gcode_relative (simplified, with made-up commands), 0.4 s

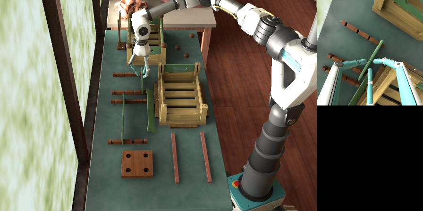R 461 -583 75, 0 0 -100, -95 33 0, 26, tips 0 -19 199, 17 9 200, -17 10 199. Base. Camera 949 829 1328, -27 -65 -71, -93 36 2

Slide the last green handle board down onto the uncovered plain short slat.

G91 G1 X0.2 Y-0.4 Z-16.5 A-0.4 B0.1 C0.0 S26.7
